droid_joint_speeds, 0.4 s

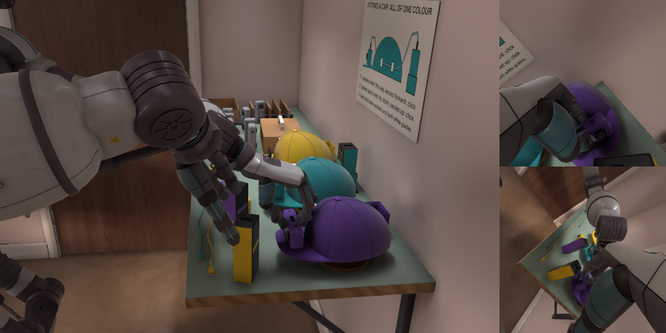R joints 113 80 -71 97 121 -71 -85, 690 -472 249, 44 1 -90, -1 100 0, 119, tips 21 -14 152, 30 130 154, 6 130 155. L joints 102 -1 -75 79 21 -86 71, 835 -270 107, 23 1 -97, -97 3 -23, 21, tips 21 -40 151, 27 -82 155, 5 -81 155. Torso joints 402. Base. Camera 669 -1065 573, 9 92 -39, 100 -9 0

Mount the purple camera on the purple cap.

[0.00, 0.03, 0.00, 0.04, 0.00, 0.01, 0.01, 0.00, 0.000, 0.000, 0.000, 0.000, 0.000, 0.000, 0.000, 0.000, 0.000, 0.07, 0.03, 0.02, 0.13, 0.04, -0.08, 0.02, 0.86, -0.014, 0.098, 0.044, -0.006, -0.081, 0.033, -0.004, -0.047, 0.017, 0.002, 0.000, 0.000, 0.000]
